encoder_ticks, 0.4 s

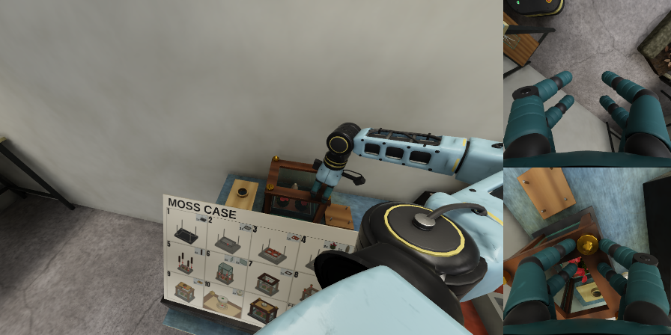R joints 77 116 -92 124 87 -75 -97, 274 -479 202, 0 0 -100, -28 96 0, 28, tips 19 -22 131, 19 22 131, -19 22 131, -19 -22 131. L joints 124 76 -123 103 -82 88 109, 444 393 297, 1 0 -100, 10 100 0, 36, tips 19 26 131, 19 -26 131, -19 -26 131, -19 26 131. Torso joints 795. Base. Head -39 44. Camera 116 -52 699, 56 -45 -70, -62 -78 0
2919,3366,996,3460,3033,1199,940,28,19,-22,131,19,22,131,-19,22,131,-19,-22,131,3460,2910,649,3222,1112,3052,3292,36,19,26,131,19,-26,131,-19,-26,131,-19,26,131,795,0,0,2048,1608,2549

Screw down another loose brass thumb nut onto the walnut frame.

2911,3403,994,3514,3025,1207,230,28,19,-22,131,19,22,131,-19,22,131,-19,-21,130,3461,2910,650,3221,1112,3052,3292,36,19,26,131,19,-26,131,-19,-26,131,-19,25,131,795,0,0,2048,1609,2549
